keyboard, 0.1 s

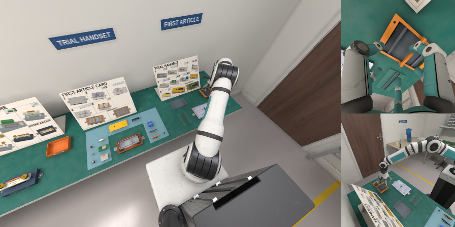R 370 744 784, 7 99 8, 99 -8 12, 92, tips 0 -59 147, 48 -16 147, 31 42 147, -30 41 147, -48 -16 147. Base. Camera 817, 0 82 57, 100 0 0

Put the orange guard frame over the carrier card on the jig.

> d1 w11 q5 x19 thumb 0 3 0 index -4 1 0 middle -2 -3 0 ring 2 -3 0 little 3 1 0
